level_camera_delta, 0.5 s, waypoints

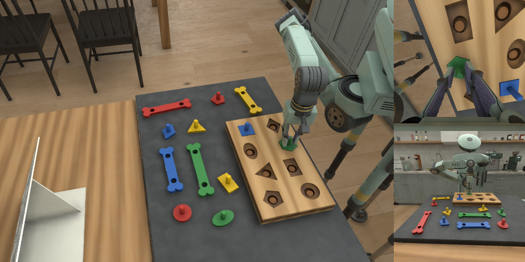R 296 753 626, 0 100 0, -100 0 5, 24. Base. Camera 822, -1 75 66, 100 1 0

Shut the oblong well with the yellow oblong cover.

R492477495500502500501 B500500500
